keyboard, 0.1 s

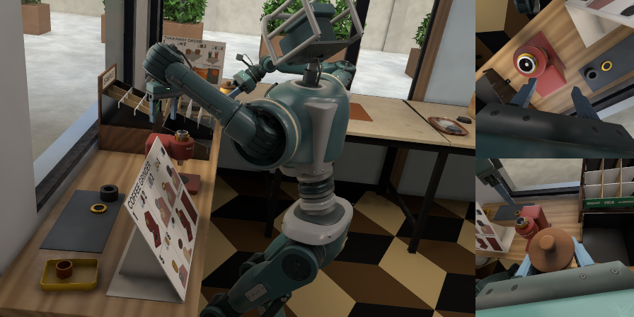R 4 488 1658, -74 64 -20, -27 0 96, 57. L -192 521 1449, 1 100 1, -76 1 -66, 69. Base. Camera 794, 5 41 91, 99 -11 0

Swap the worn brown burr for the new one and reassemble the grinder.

R> x15 L> a18 f6 s13 q8
